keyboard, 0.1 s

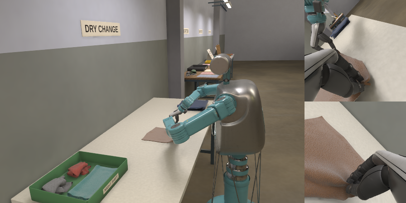R 140 685 1772, -4 100 1, -93 -4 35, 0, tips 14 36 125, 22 51 126, 6 51 126. L 136 710 1556, 4 99 15, -28 16 -95, 2, tips 14 -37 125, 22 -52 126, 4 -56 124. Base. Camera 1539, -1 26 96, 100 5 0

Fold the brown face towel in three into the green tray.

L> x2 thumb -1 5 3 index 1 -5 3 middle 0 -3 2
